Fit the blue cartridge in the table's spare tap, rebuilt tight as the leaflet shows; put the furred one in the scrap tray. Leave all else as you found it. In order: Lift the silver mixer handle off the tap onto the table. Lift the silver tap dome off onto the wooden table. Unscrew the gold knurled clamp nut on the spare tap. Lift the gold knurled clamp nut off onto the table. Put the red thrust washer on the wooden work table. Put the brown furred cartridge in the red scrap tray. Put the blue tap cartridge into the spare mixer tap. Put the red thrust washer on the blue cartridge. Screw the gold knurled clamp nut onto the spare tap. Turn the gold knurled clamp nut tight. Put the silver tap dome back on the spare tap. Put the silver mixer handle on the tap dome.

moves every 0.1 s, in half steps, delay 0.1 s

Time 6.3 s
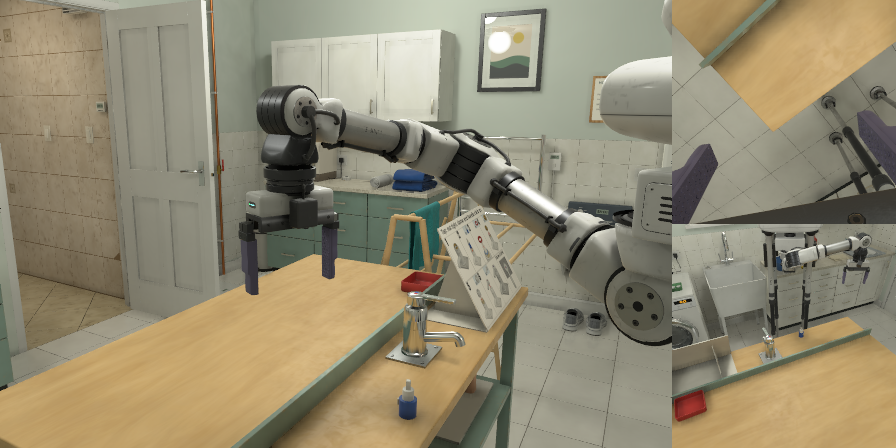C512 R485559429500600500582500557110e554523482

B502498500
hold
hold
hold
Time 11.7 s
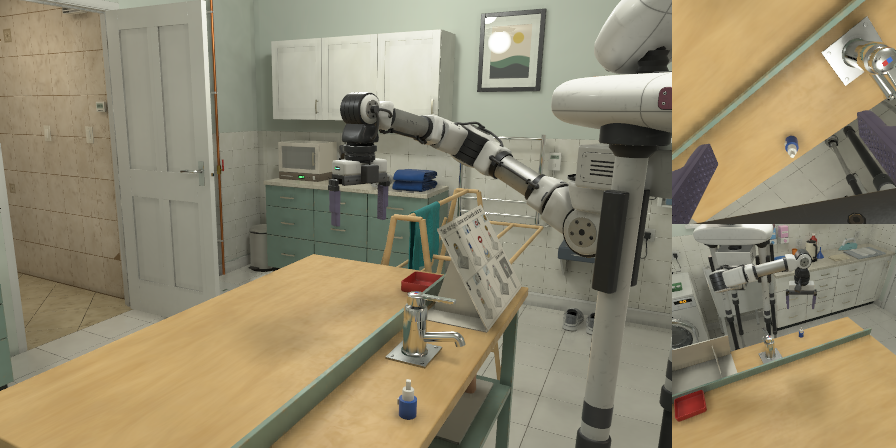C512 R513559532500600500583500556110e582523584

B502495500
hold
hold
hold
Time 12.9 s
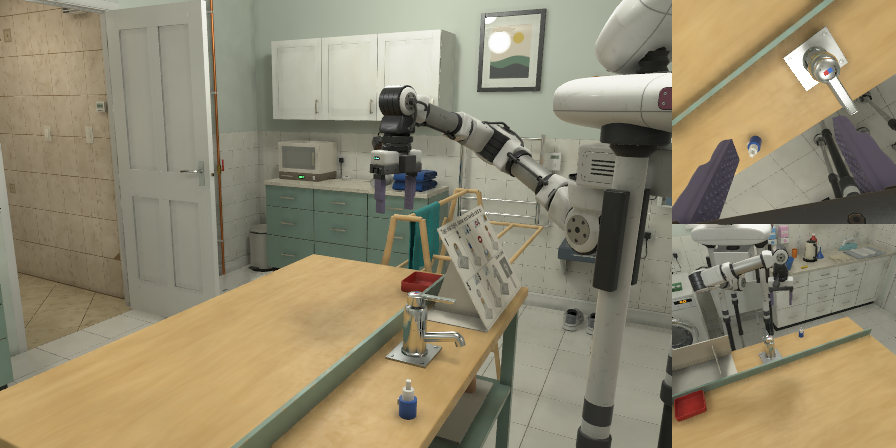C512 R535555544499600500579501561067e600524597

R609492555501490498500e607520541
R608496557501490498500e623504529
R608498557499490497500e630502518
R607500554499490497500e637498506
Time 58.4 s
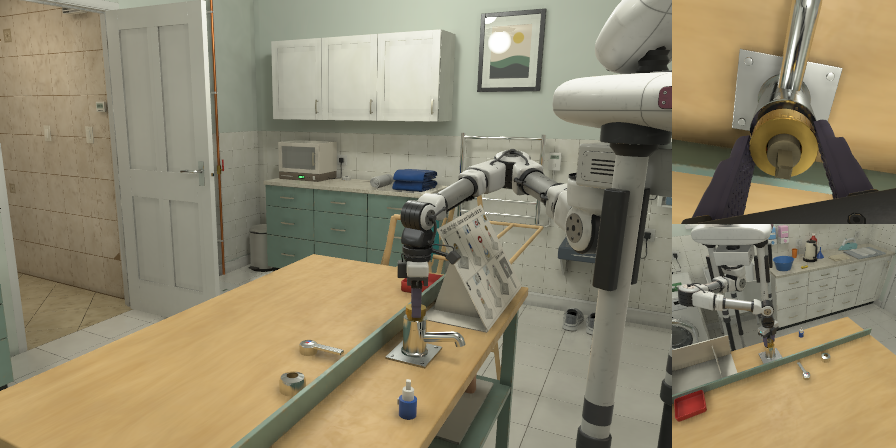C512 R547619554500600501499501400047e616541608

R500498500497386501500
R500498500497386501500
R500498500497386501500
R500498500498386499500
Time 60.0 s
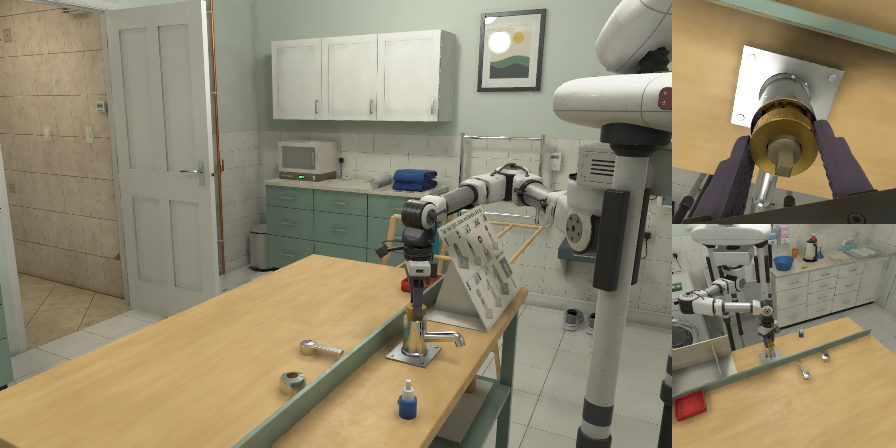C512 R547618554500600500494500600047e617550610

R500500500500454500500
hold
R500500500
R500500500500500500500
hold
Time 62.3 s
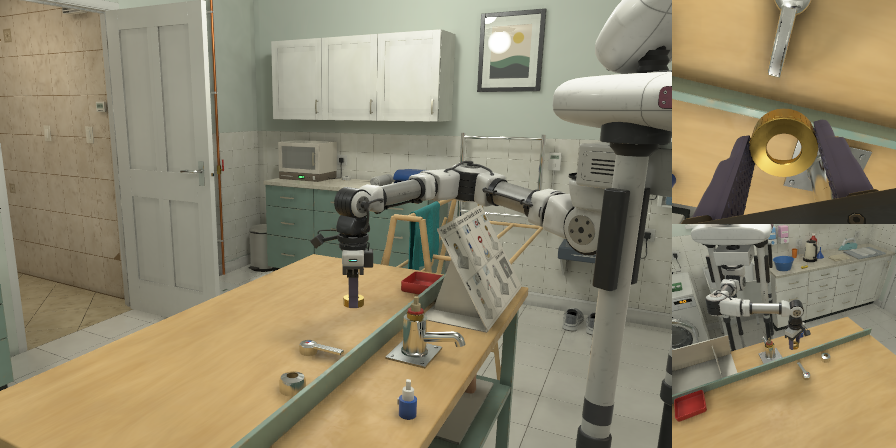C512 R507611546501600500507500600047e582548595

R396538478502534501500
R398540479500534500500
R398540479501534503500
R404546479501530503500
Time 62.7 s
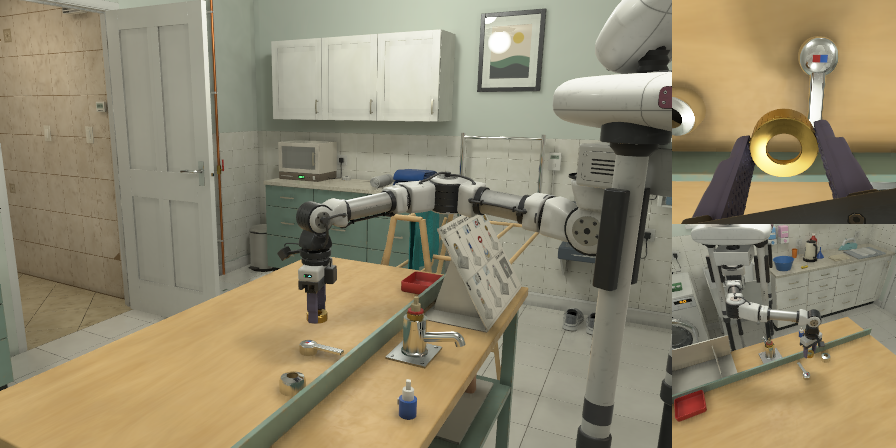C512 R486618541501600500530500595047e566554581

R416552482501526503500
R439568488501520503500
R467586496
R487586499502504501500
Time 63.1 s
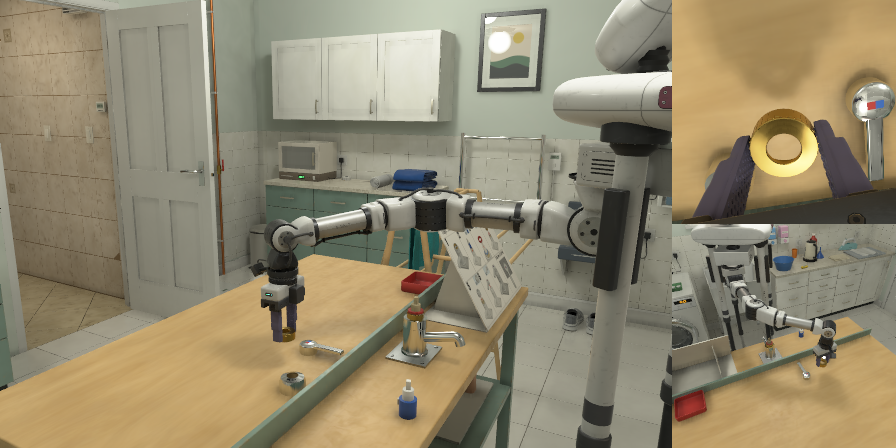C512 R469629538501600499548500588047e555561564

R497570501
R500544500
R500526500
R500512500
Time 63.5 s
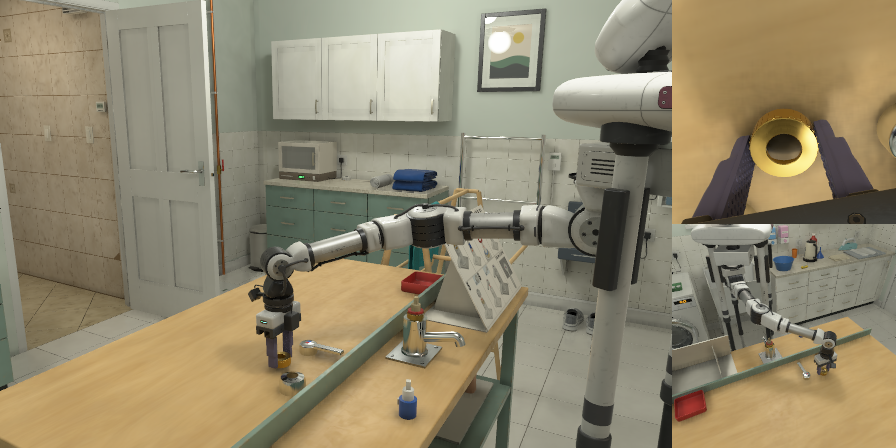C512 R468643538501600500549500587047e553569560

hold
hold
R502504501500500500516
hold
hold
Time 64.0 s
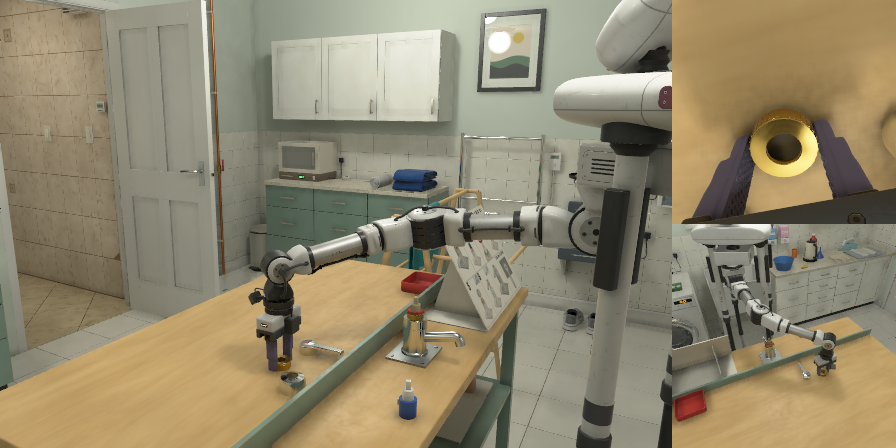C512 R467644538500600500549500587047e553570560

hold
hold
hold
hold
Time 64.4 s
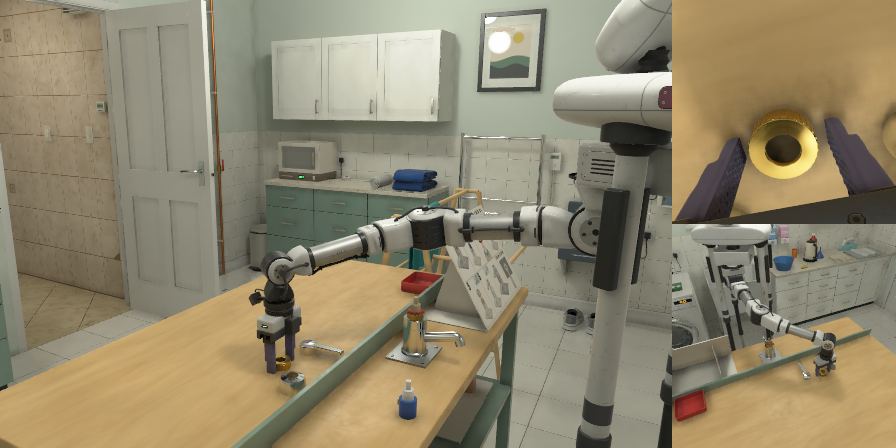C512 R468645538500600500549500587063e553570560

hold
R498482499
R500462500500500500489
R504432502
R512416503
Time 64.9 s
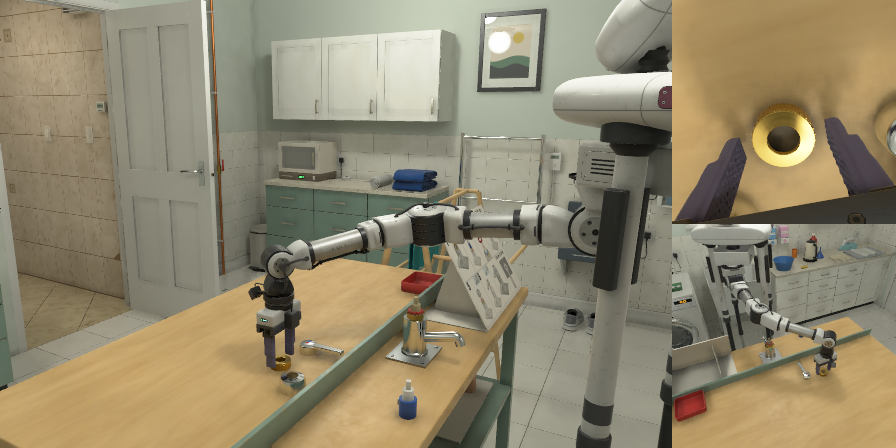C512 R468640538500600500549500587062e553568561

R533416508
R560432513
R583446520
R596454521
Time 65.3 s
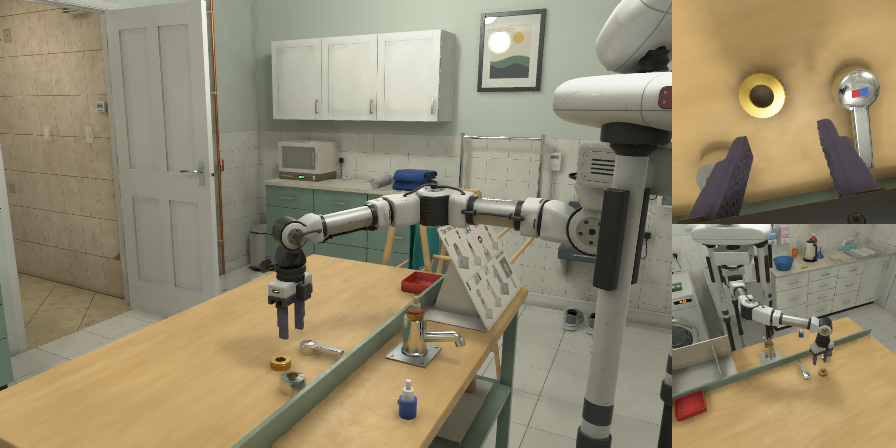C512 R476624539500600500549500587052e558558570

R602460521
R604462522
R604460522
R604460522
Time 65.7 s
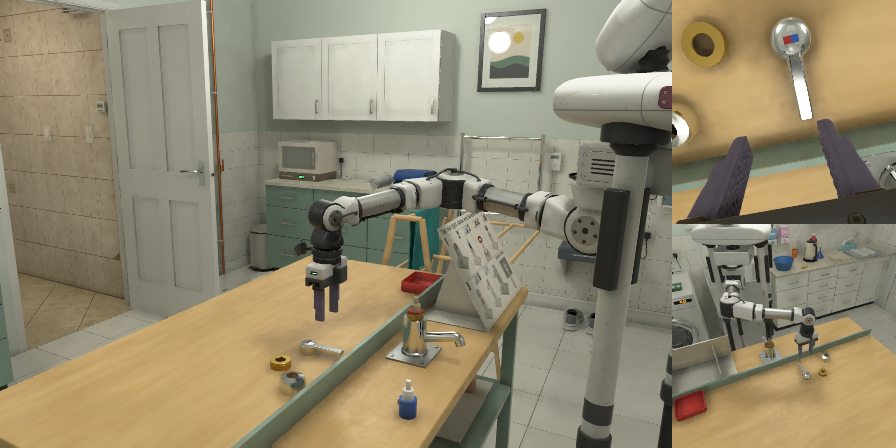C512 R497615544499600501549500587052e573551587

R602460521
R602462521
R604466522498500499500
R606472523
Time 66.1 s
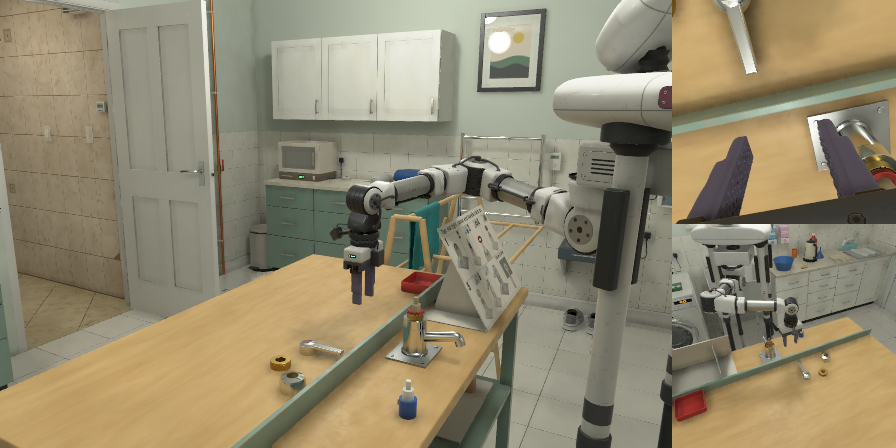C512 R518607548499600501549500587052e589545599

R606482523
R604492522
R592510519
R572530515
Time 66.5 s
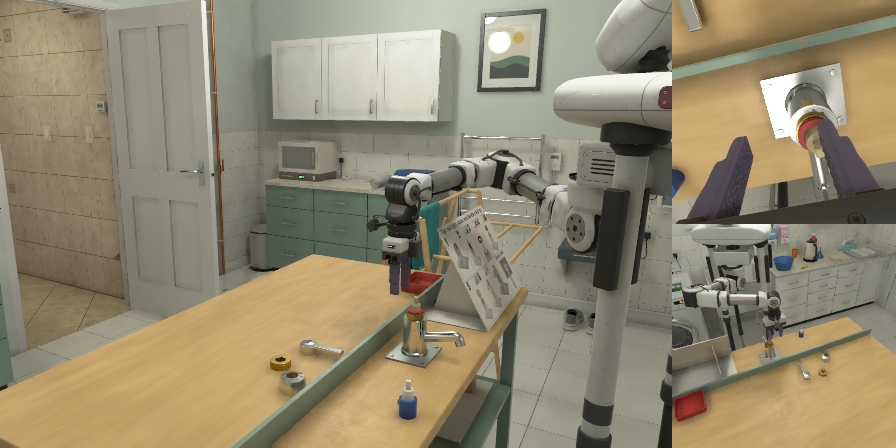C512 R539604553499600501549500587052e609541607

R542554508
R516564503
R503554499
R501532498
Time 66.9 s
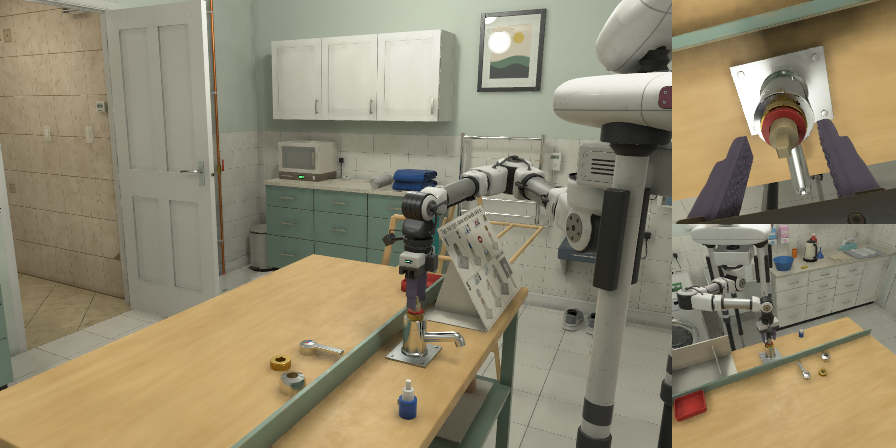C512 R547615554500600500549500587052e617545610

R500514500
hold
hold
hold
R500500500498500499460
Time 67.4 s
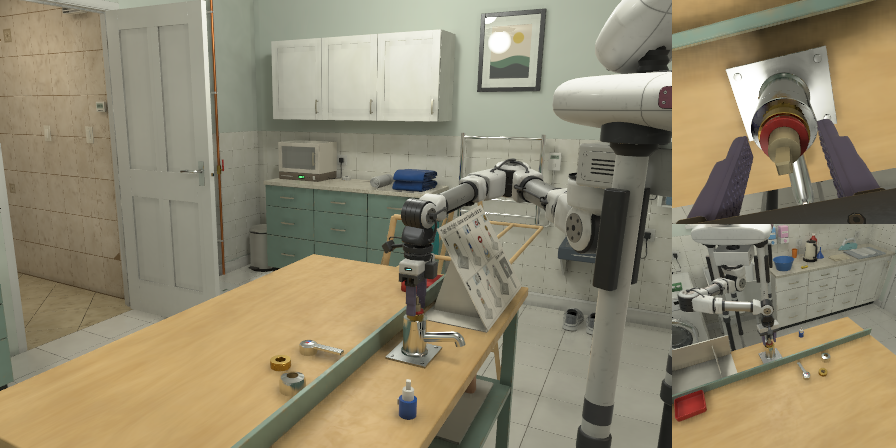C512 R547618554500600500549500587052e617547610

R500500500498500499460
R500500500500500500460
hold
hold
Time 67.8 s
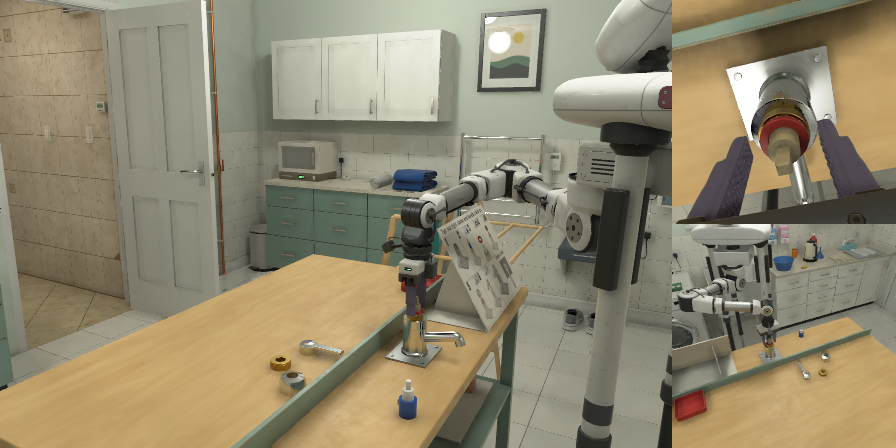C512 R547618554500600500549500587048e617548610

R500500500500500500460
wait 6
R500498500
R500494500
R500486500
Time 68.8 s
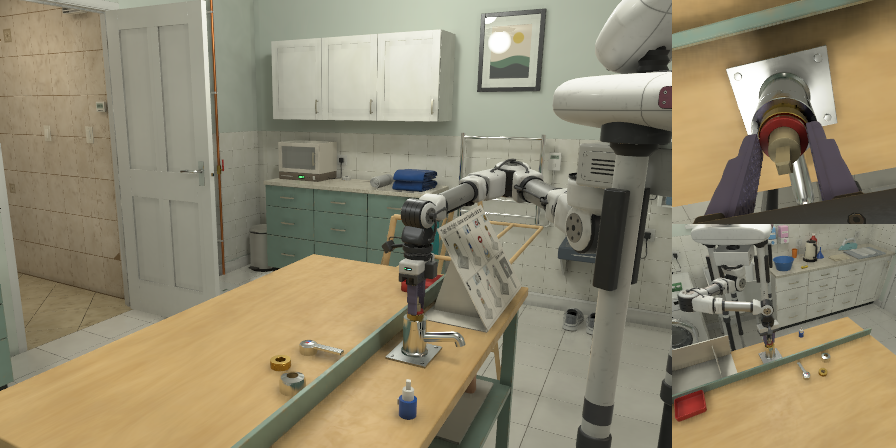C512 R547618554500600500549500587036e617547610

R500474500
R500456500
R494442499
R468446488
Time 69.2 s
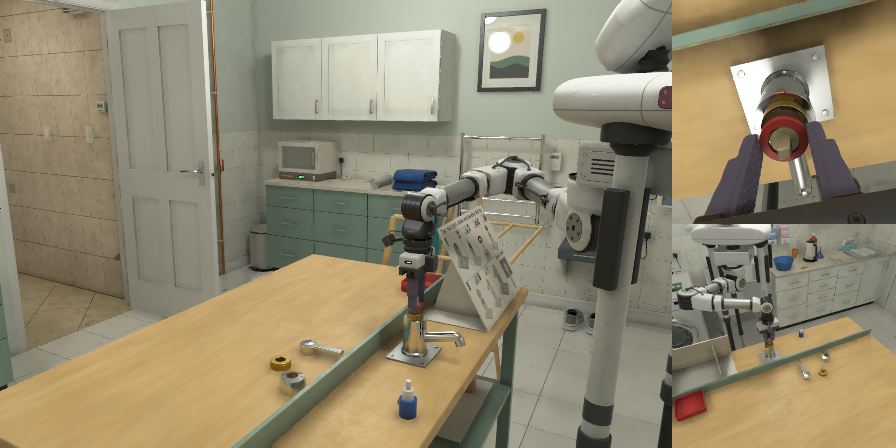C512 R547613554500600500549500587036e617545610

R439462475
R413486464
R401504458
R397524456
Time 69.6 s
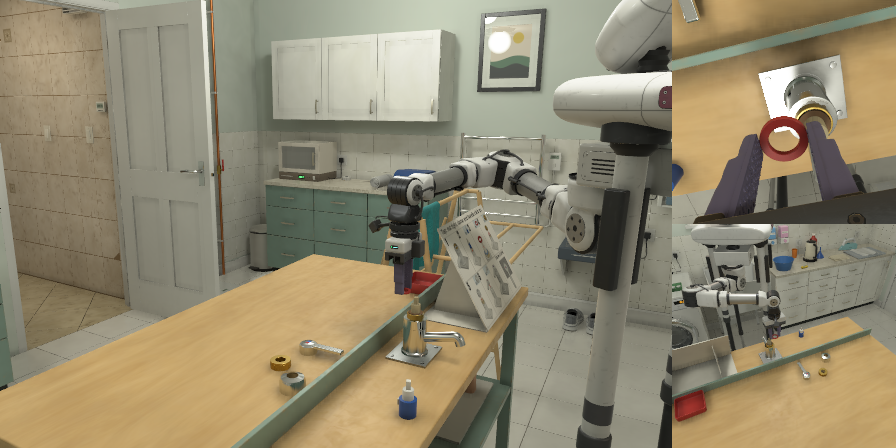C512 R536604550500600500549500587036e607541606

R399536457
R398546459
R401552458
R402556459
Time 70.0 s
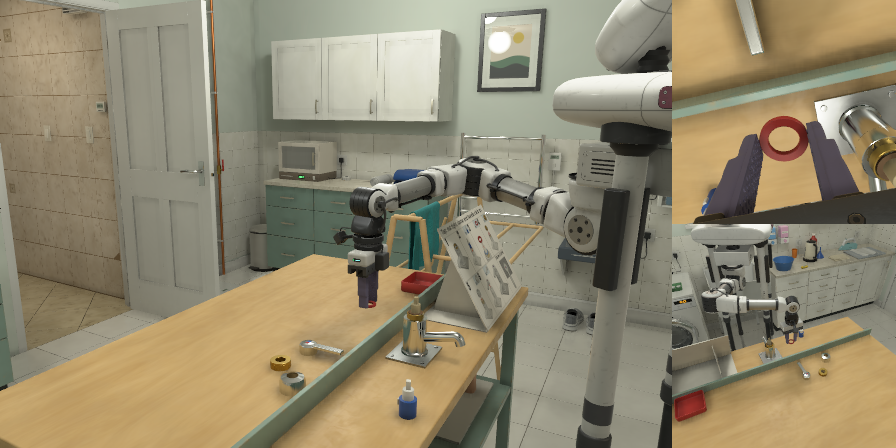C512 R515610541501600499549500587036e586545597

R404556459
R409560464
R421568467
R448586479
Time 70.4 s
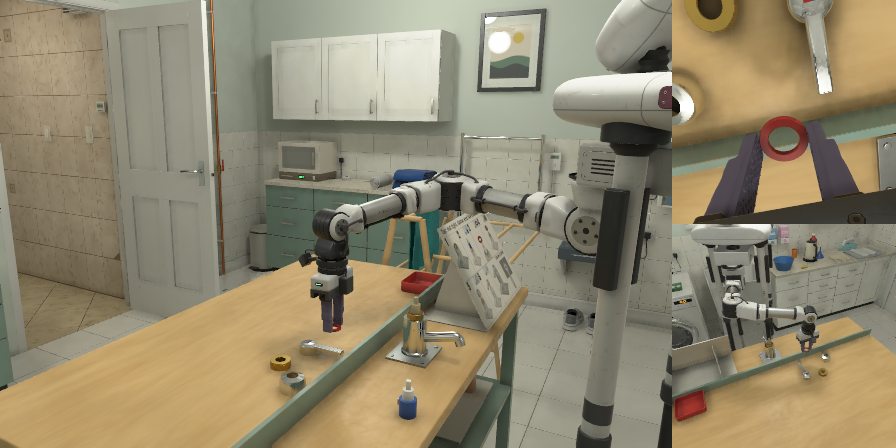C512 R496621533501600499549500587036e569553584

R474598490
R492588499
R498566499
R500540500
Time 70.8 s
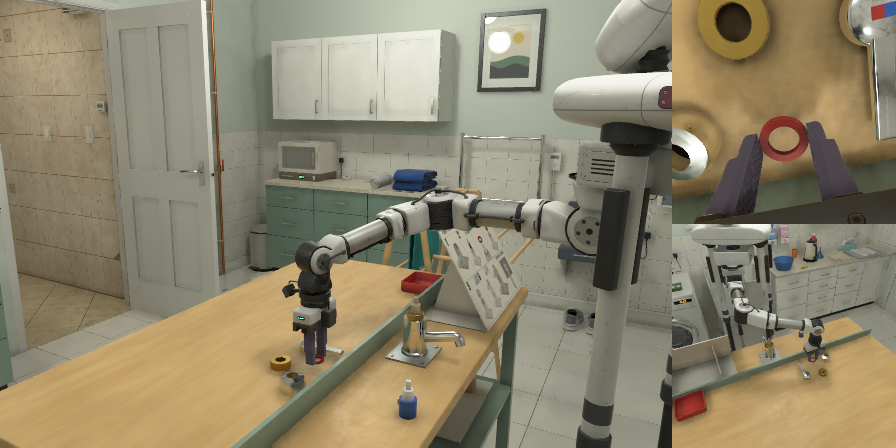C512 R488639530500600499549500587036e563563577

R500522500
R500510500
hold
hold
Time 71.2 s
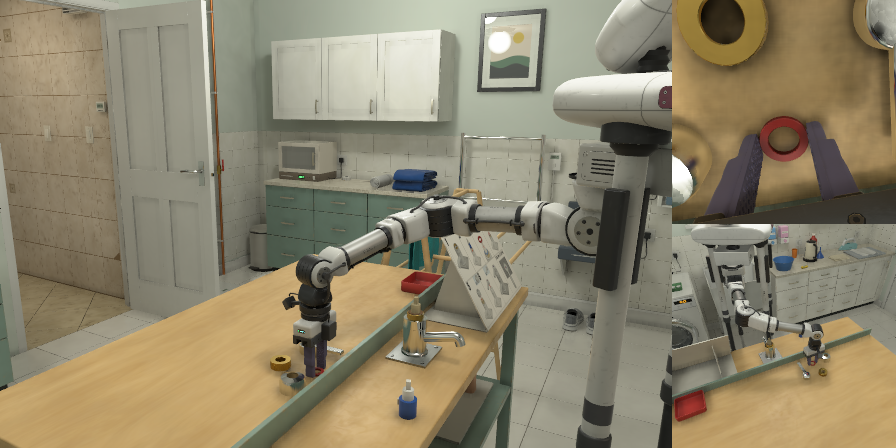C512 R488645530500600499549501587036e563566576

R500502500500500500516
hold
hold
hold
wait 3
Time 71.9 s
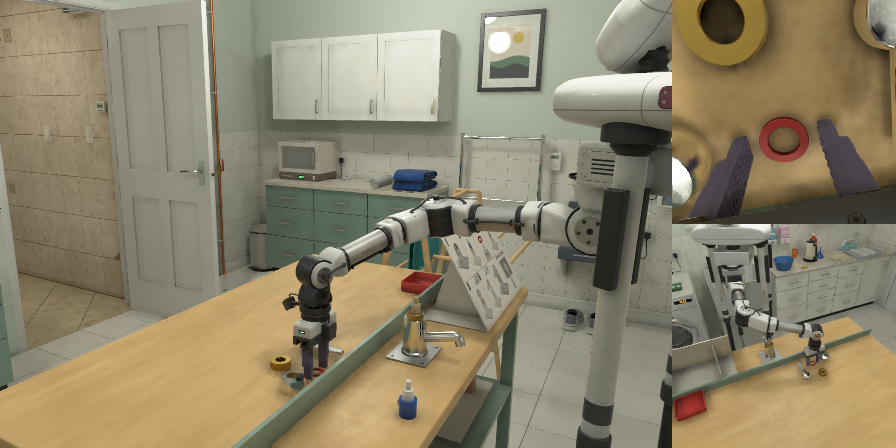C512 R488645530500600500549500587052e563566576

hold
R500482500
R502458501500500500476
R505426504
R514408508
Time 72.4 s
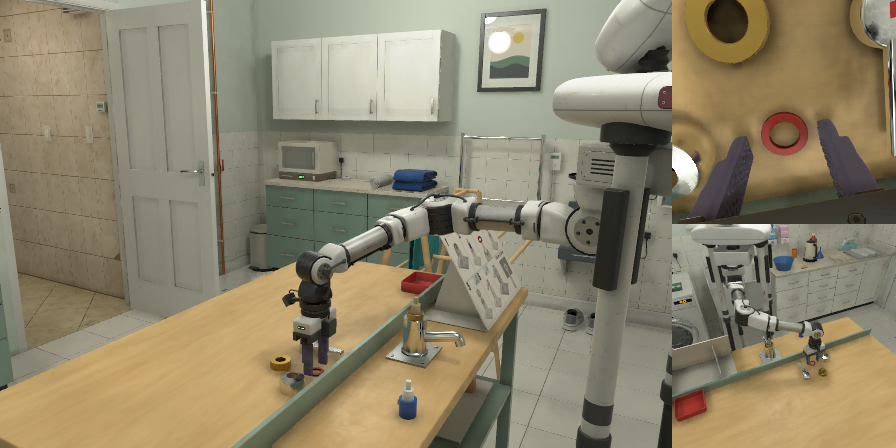C512 R488641530500600499549501587052e563564577

R535408515
R561422525
R581434534
R592440539
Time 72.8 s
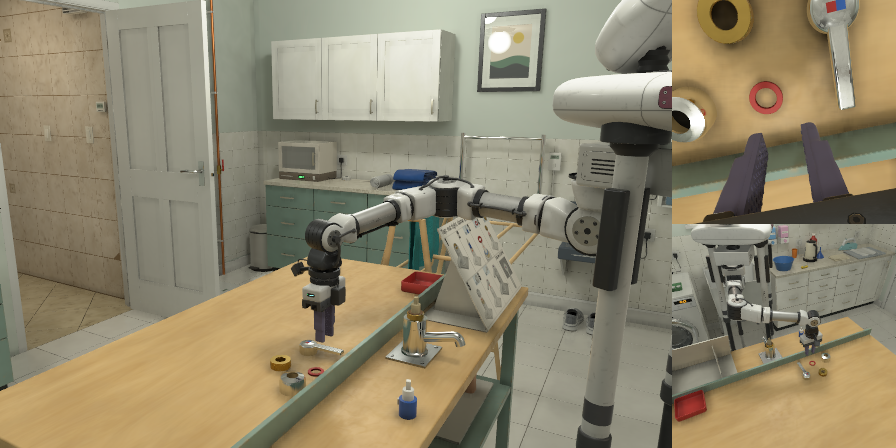C512 R495624533499600500549500587028e569554584

R596444541
R598446541
R598448539
R599454542
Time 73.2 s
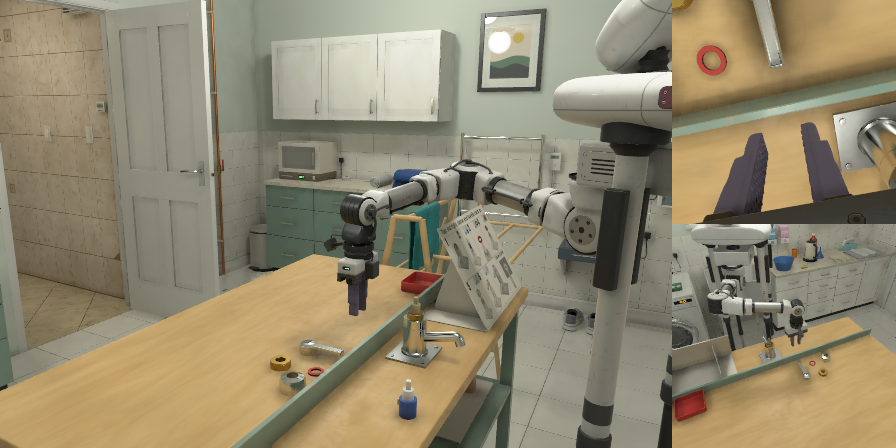C512 R514612541499600500549500587028e585545596

R601468543
R603482544
R600500540
R587514535
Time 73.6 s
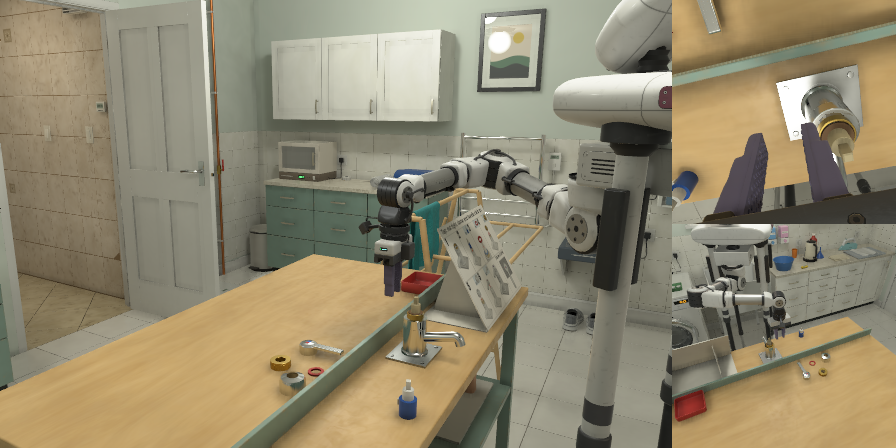C512 R535605549499600500549500587028e606540605

R554530522
R520540509
R502536501
R498522499
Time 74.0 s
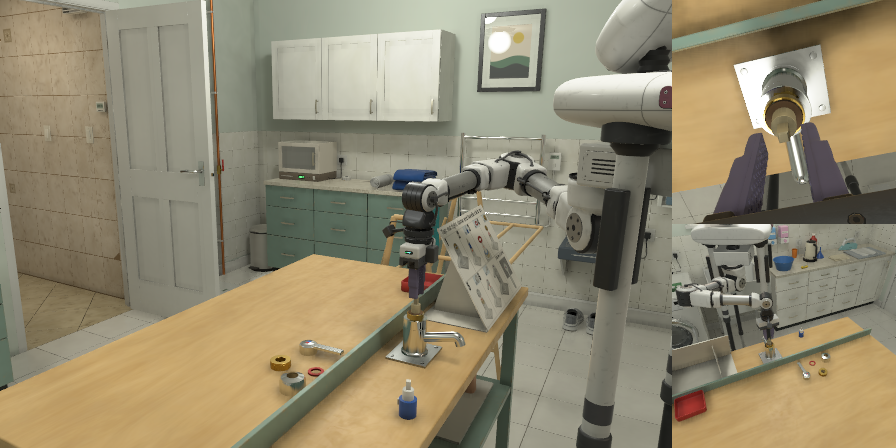C512 R547610554500600500549500587028e618543609

hold
R500502500
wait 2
R500500500500500500472
hold
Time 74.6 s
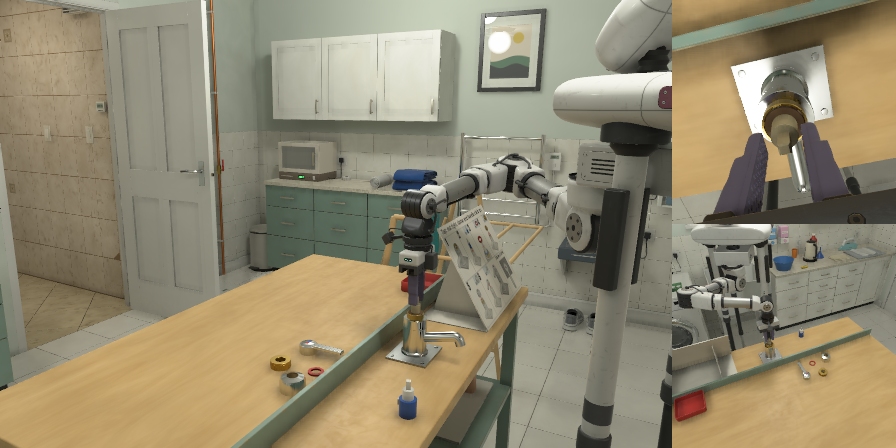C512 R547613554500600500549500587028e617544609

hold
hold
hold
hold
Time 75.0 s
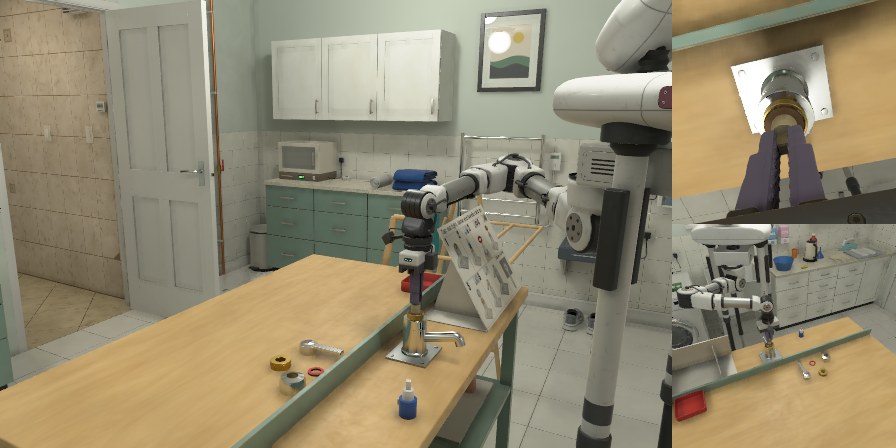C512 R547613554500600500549500587008e617544609

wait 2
R500494500
R500486500
R500472500
R500462500
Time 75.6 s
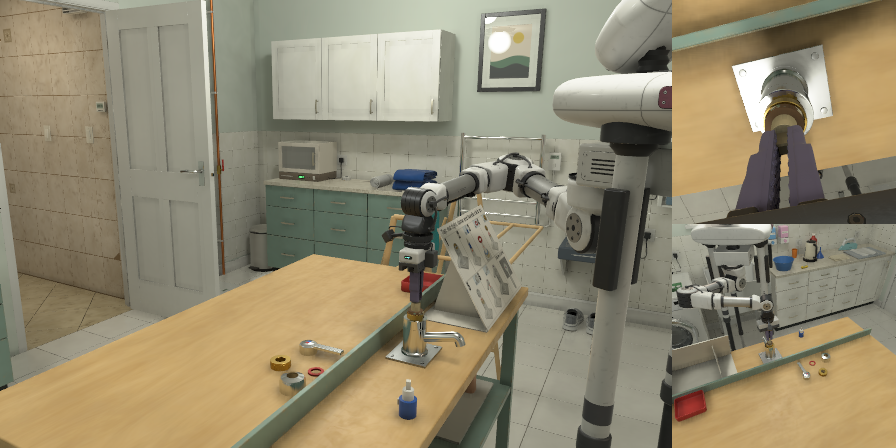C512 R547611554500600500549500587008e617543609

R500450500
R499444506500502500500
R494448532500506500500
R489460565500512500500
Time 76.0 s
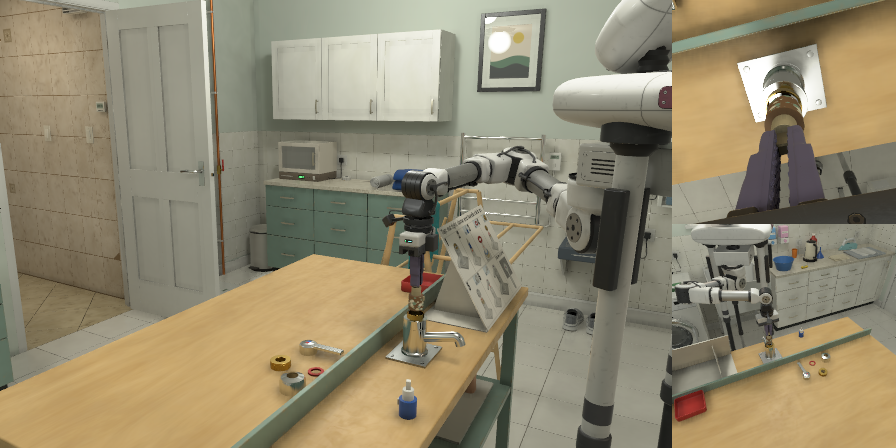C512 R547600555500600500550500587008e619539609

R484480596498518499500
R480494614500522500500
R480502623500522500500
R480500623502522501500
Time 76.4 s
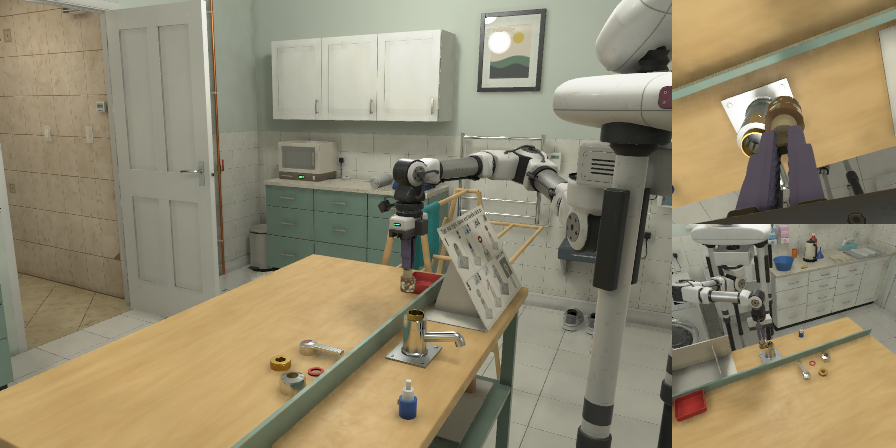C512 R544597575500600499561501580008e626539609

R480500623502524501500
R480502623503524499500
R480502623503524499500
R481502621502522501500
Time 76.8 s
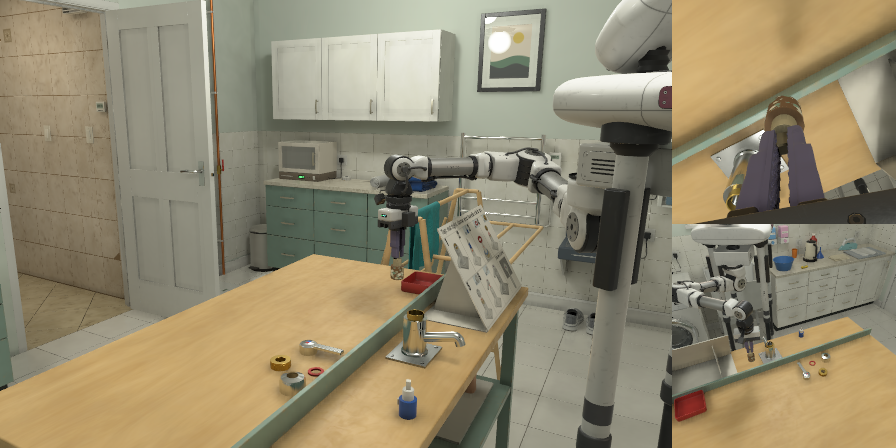C512 R540597600500600499573500569008e630541610

R490500620502522501500
R501500616502522501500
R520500612502524501500
R538500607500524500500
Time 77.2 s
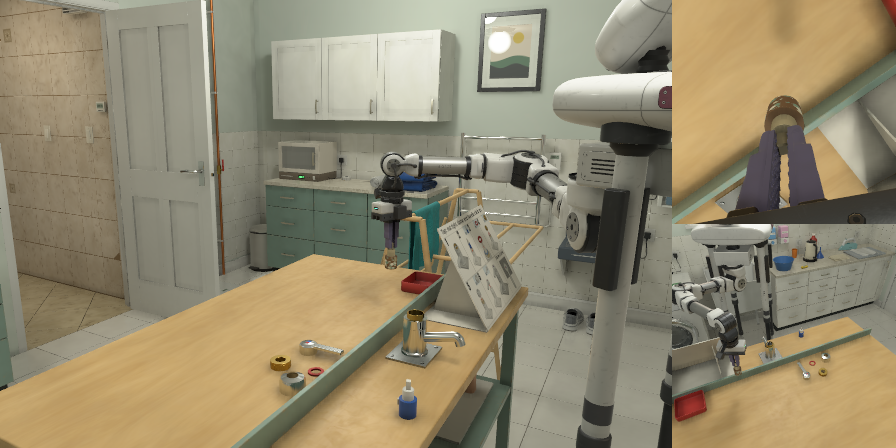C512 R539597624500600499583500556008e628542611

R555502603500522500500
R564506597502522501500
R570516593503524499500
R569526586501524498500
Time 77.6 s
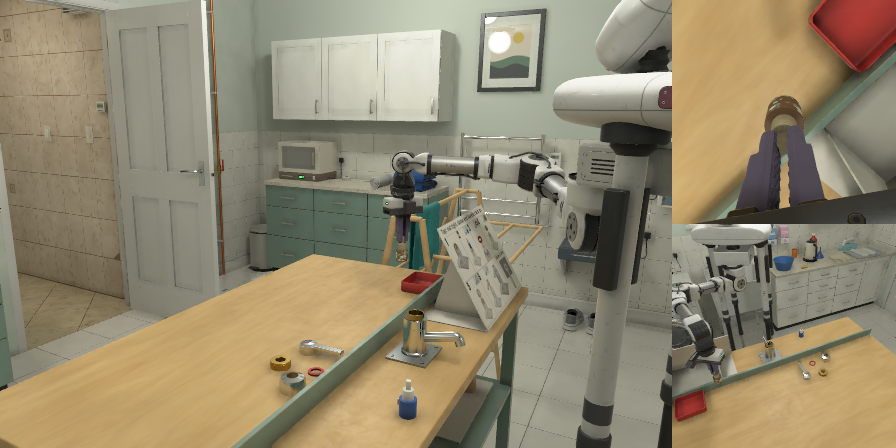C512 R551597645499600500591501542008e634544611

R566540582500522500500
R563550579502522501500
R559558574502522501500
R553560567501522498500
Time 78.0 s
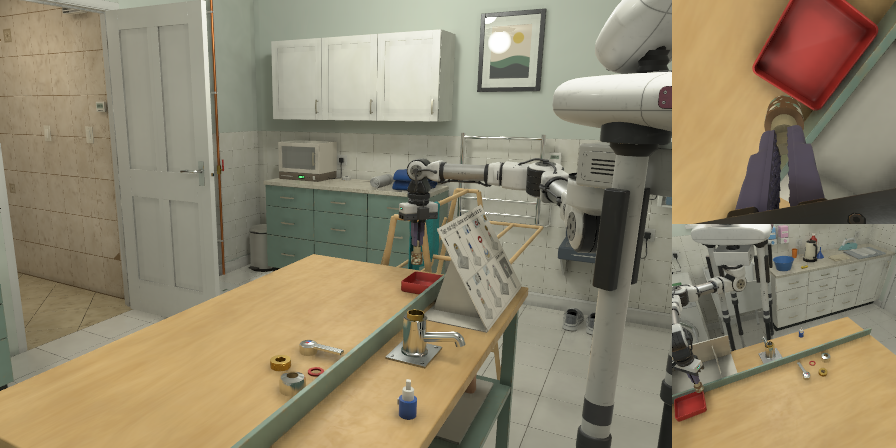C512 R565606661500600500596501526008e640548612

R543548552501516498500
R528532535500510500500
R514514517502506501500
hold
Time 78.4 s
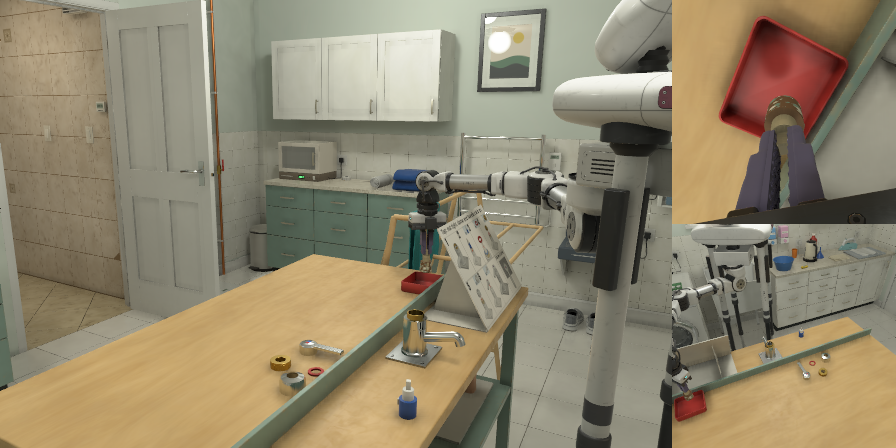C512 R573615671500600499599500516008e641554612

hold
hold
Re498490499
Re492468499
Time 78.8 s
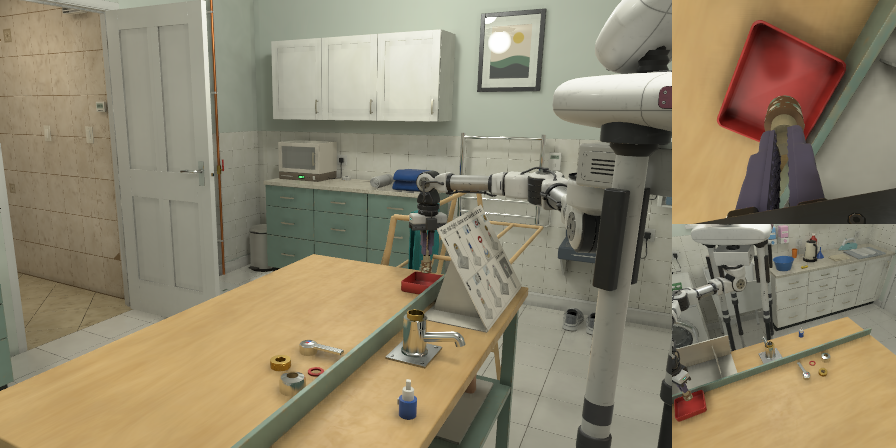C512 R573615671500600500599500515008e641554612

Re487444494
Re484440493
Re480444491
R502500501e476446489
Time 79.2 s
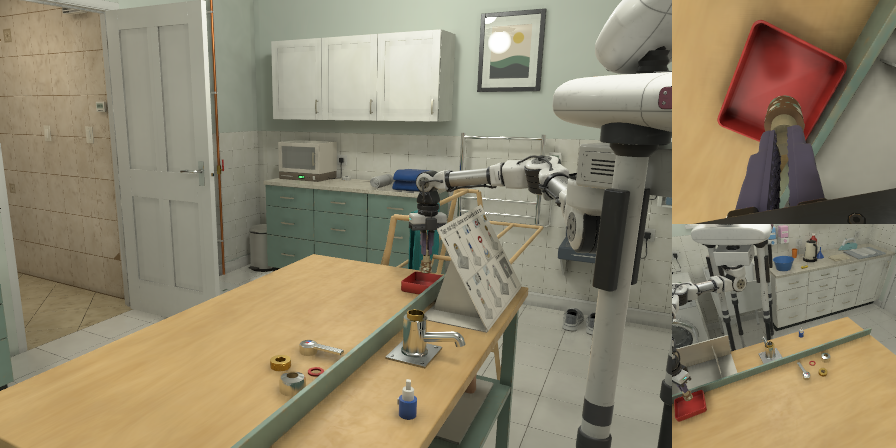C512 R573615671500600500599500516008e639545611

Re473448488
R502498501e471452487
Re471458487
Re474466489
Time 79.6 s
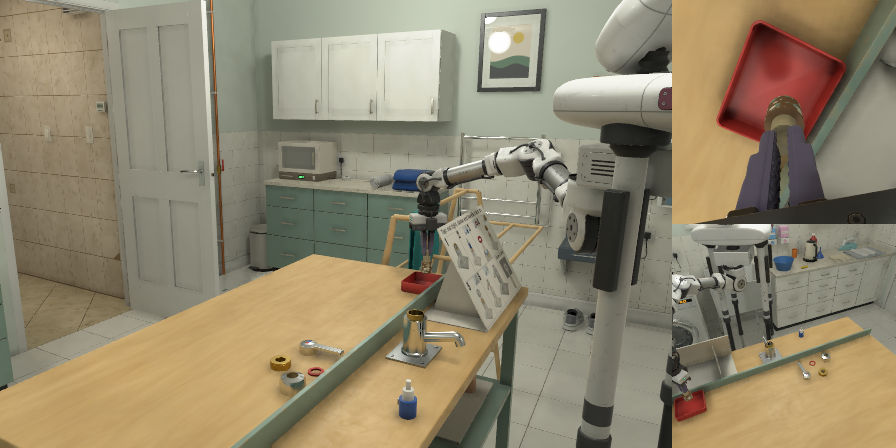C512 R573615671500600500599500515008e634535609

hold
hold
hold
R502512501
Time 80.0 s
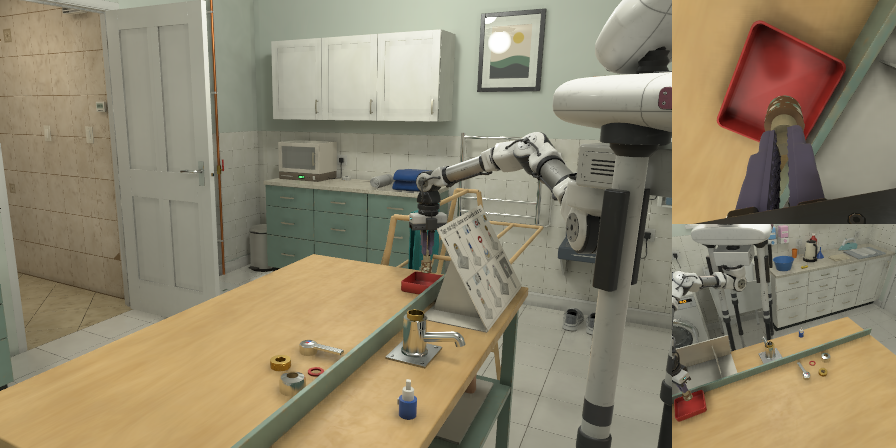C512 R573615671500600500599500516008e631530607

R500526500
R500546500e510538513
R500556500e516556518
R501554498e519556517
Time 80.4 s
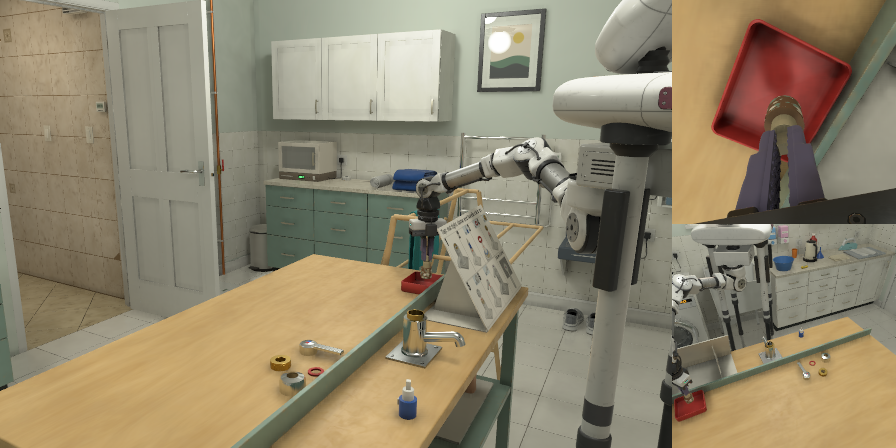C512 R573622671500600500599500516008e631534608

R500538500e515544511
R500522500
R500514500
hold
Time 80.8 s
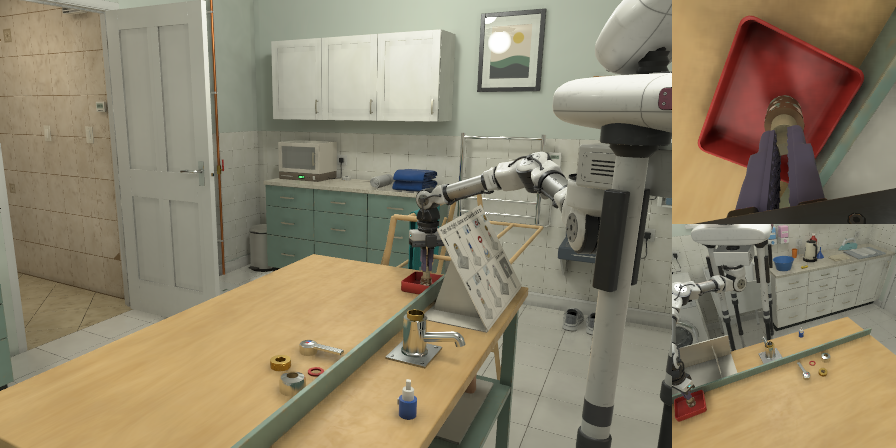C512 R573629671500600500599500515008e634543611

hold
R500502500500500500520
hold
hold
hold
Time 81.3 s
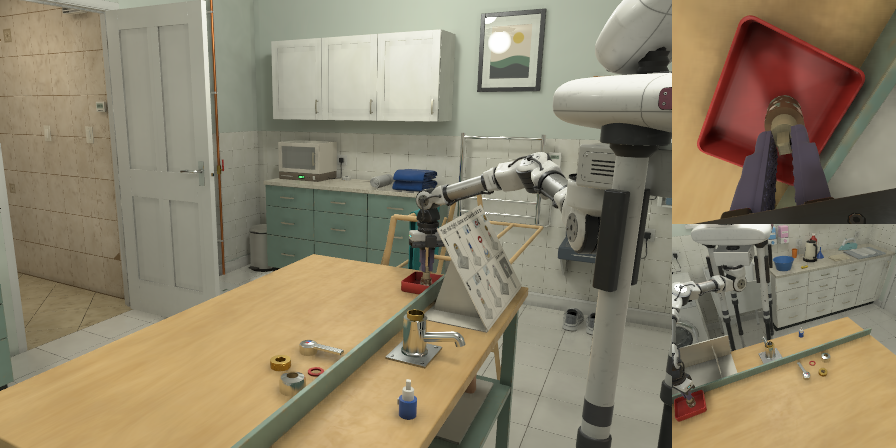C512 R573629671500600500599500515020e634543611

hold
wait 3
R500484500
R497466497
R486454476500508500500
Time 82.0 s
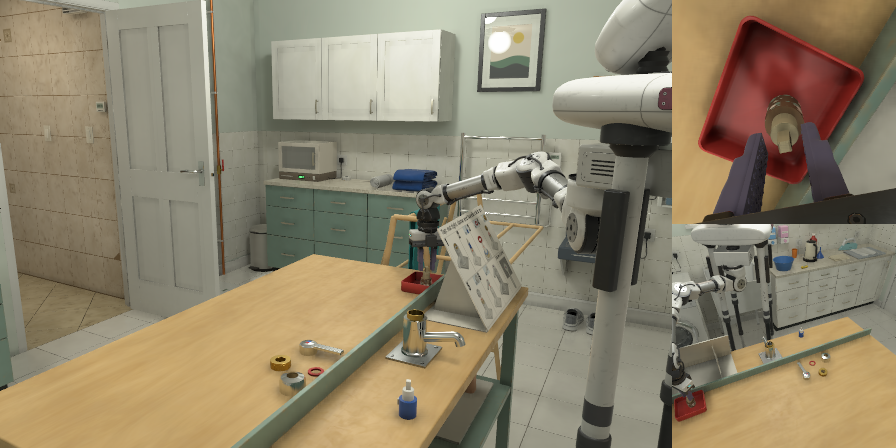C512 R573627671500600500599500515028e634543611

R474456449498516499500
R458466422498522499500e509464491
R447476402500528500500e508470492
R439484392500532500500e505480494
